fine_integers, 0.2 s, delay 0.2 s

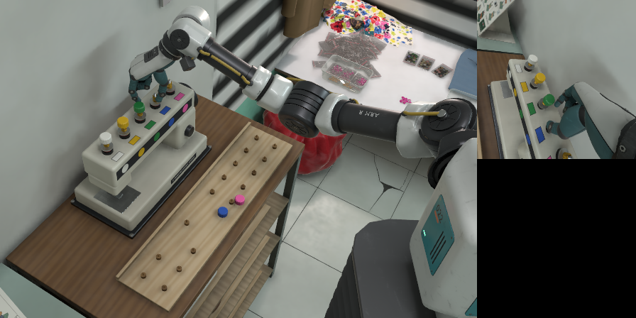R 592 -522 265, 0 0 -100, 99 16 0, 20, tips 15 23 125, 15 72 126, 6 44 72, -10 41 62, -22 40 57. Base. Camera 439 495 1207, -5 -66 -75, -100 0 7
59196,-52159,26481,-20310,-23919,-40,1955,1503,2303,12461,1479,7155,12557,620,4360,7155,-997,4116,6185,-2196,4010,5720,0,0,0

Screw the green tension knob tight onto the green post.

57652,-48447,26600,-20342,-23933,12,1815,1519,2311,12464,1442,6948,12530,617,4360,7343,-996,4120,6444,-2168,4003,5783,-18,-27,-12
